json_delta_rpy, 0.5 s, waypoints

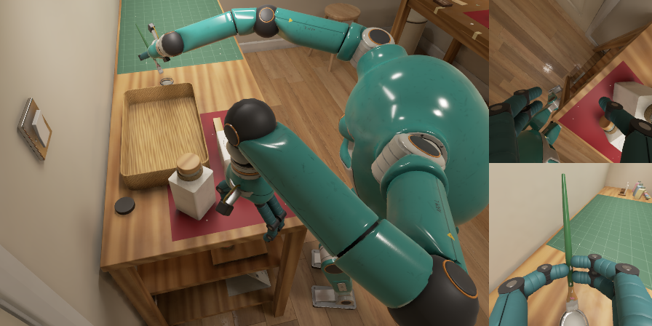R 839 -371 941, 62 -61 -49, -66 -74 9, 2, tips 0 -11 129, 12 8 131, -12 9 130. L 390 353 1016, 0 0 -100, 87 -49 0, 85, tips 0 52 145, 12 -50 146, -12 -51 147. Base. Camera 359 691 1542, 8 -67 -74, -99 -12 0

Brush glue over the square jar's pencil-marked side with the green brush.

{"right": {"position": {"x": -67.5, "y": 64.9, "z": 30.7}, "rotation": {"roll": 2.4, "pitch": 4.4, "yaw": -9.0}, "grip": 0.00, "thumb": {"thumb_x": 0.0, "thumb_y": 14.9, "thumb_z": -10.6}, "index": {"index_x": 0.0, "index_y": -14.0, "index_z": -9.0}, "middle": {"middle_x": 0.0, "middle_y": -11.7, "middle_z": -6.5}}, "left": {"position": {"x": 0.0, "y": -0.1, "z": 0.1}, "grip": 0.68, "thumb": {"thumb_x": 0.0, "thumb_y": 0.2, "thumb_z": -0.2}, "index": {"index_x": 0.0, "index_y": -0.4, "index_z": 0.0}, "middle": {"middle_x": 0.0, "middle_y": -0.4, "middle_z": -0.2}}}
